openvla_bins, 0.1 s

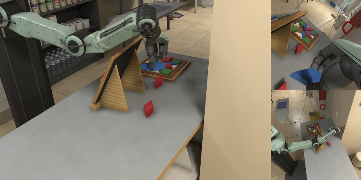R 86 -122 1235, 5 87 49, 41 -46 78, 36, tips 19 28 149, 31 82 150, 8 83 150, -14 51 68. Base. Camera 755, -5 -87 -49

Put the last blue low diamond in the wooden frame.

134 114 145 127 117 122 47 128 128 128 128 128 128 128 128 128 128 128 128 128 128 128
